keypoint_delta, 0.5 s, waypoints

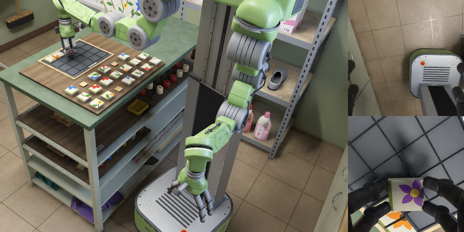R -445 968 1556, 1 100 0, 42 -1 -91, 41, tips 18 -28 146, 18 29 146, -18 29 146, -18 -28 146. L 133 984 700, 0 100 0, -72 0 69, 126, tips 18 74 147, 18 -74 147, -18 -74 147, -18 74 147. Base. Camera 1034, 5 66 75, 100 -8 0

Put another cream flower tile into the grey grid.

R478509544485500472511501532t500515496i500477493m500477493r500522493 L500500500501500499501500499 B500500501
